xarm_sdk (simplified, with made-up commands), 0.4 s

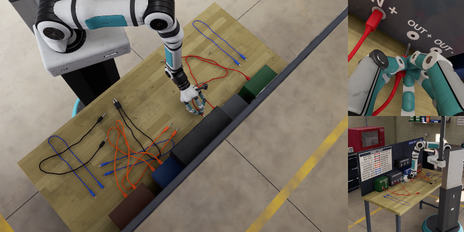R 412 458 57, 77 28 -57, 15 -95 -26, 4, tips 0 -8 143, 8 -2 144, 4 7 144, -4 14 145, -11 -10 145. Base. Camera 759 124 1351, -27 15 -95, 37 93 4
arm.set_servo_cartesian([412.3, 458.0, 56.7, -155.7, -51.0, -10.3])
arm.set_gripper_position(20)
arm.move_thumb(0.0, -7.5, 142.7)
arm.move_index(8.2, -2.0, 143.7)
arm.move_middle(3.7, 6.8, 143.7)
arm.move_ring(-4.2, 13.6, 144.8)
arm.move_little(-11.3, -9.8, 144.8)
base.move(0.0, 0.0, 0.0)

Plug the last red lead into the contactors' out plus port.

arm.set_servo_cartesian([425.2, 463.8, 56.9, -153.5, -53.4, -12.5])
arm.set_gripper_position(60)
arm.move_thumb(0.0, 7.2, 132.2)
arm.move_index(-16.7, 5.4, 122.9)
arm.move_middle(-10.5, -15.0, 123.0)
arm.move_ring(9.2, -12.1, 123.0)
arm.move_little(13.7, 6.6, 123.8)
base.move(0.1, 0.0, 0.0)
